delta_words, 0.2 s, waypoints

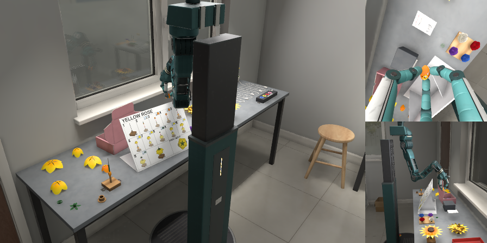R -88 729 1782, 0 100 6, 72 4 -69, 20, tips 0 -19 152, 15 9 152, -17 10 151. Base. Camera 996, 0 46 89, 100 0 0

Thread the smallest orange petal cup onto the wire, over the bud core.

R left 90 up 30 near 101 ccw 23 tipleft 1 close 15t500503499i494496497m504497499 B501500499
